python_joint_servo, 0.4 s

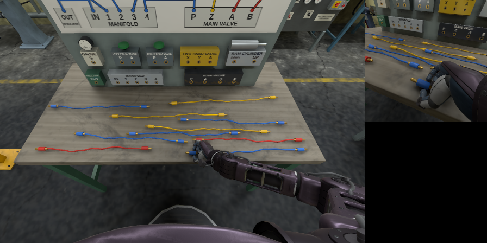R joints 28 45 -80 108 -7 -35 108, 393 -37 800, 2 57 -82, 100 0 3, 14, tips 14 21 90, 14 58 91, 5 37 62, -8 34 55, -18 33 50. Torso joints 736. Base. Head 2 56. Camera 121 0 1445, 56 2 -83, 3 -100 0
arm.servo_j([0.491, 0.793, -1.393, 1.894, -0.124, -0.610, 1.883])
arm.gripper.move(0.014)
arm.move_thumb(0.014, 0.021, 0.090)
arm.move_index(0.014, 0.058, 0.091)
arm.move_middle(0.005, 0.037, 0.062)
arm.move_ring(-0.008, 0.034, 0.055)
arm.move_little(-0.018, 0.033, 0.050)
torso.move(0.736)
base.move(0.000, 0.000, 0.000)
head.move(0.027, 0.978)

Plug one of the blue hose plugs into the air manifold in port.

arm.servo_j([0.490, 0.794, -1.391, 1.892, -0.125, -0.604, 1.886])
arm.gripper.move(0.007)
arm.move_thumb(0.014, 0.024, 0.090)
arm.move_index(0.015, 0.050, 0.091)
arm.move_ring(-0.009, 0.034, 0.056)
